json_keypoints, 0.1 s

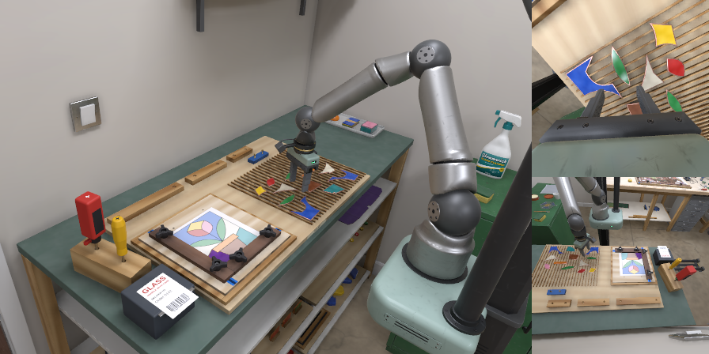R 503 -67 88, 0 0 -100, 93 -37 0, 58. Base. Camera -21 928 762, 47 -72 -51, -80 -59 8
{"arm": {"points": [502.5, -66.6, 207.7, 466.4, -52.1, 87.7, 538.8, -81.4, 87.8]}, "base": [0.0, 0.0, 0.000]}

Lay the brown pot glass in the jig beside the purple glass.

{"arm": {"points": [504.3, -126.6, 206.7, 466.4, -118.2, 86.7, 542.6, -135.1, 86.8]}, "base": [0.0, -0.1, 0.000]}
